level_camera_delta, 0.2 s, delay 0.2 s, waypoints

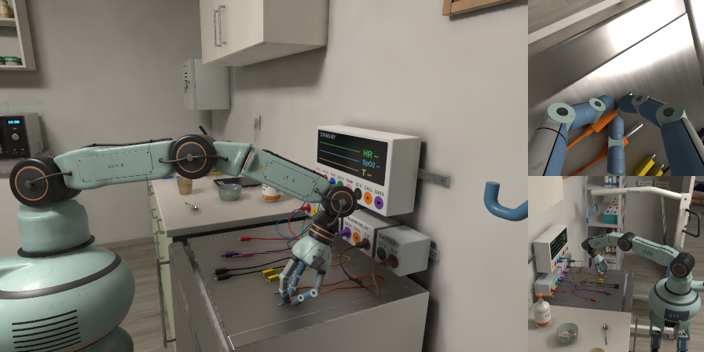R 63 463 681, -44 87 -21, -77 -24 59, 13, tips 0 -12 146, 10 6 146, -17 10 146. Base. Camera 483, 0 24 97, 100 0 0

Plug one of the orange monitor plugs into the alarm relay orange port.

R476497492501500499487t500507497i493496496m510493495 B500500500
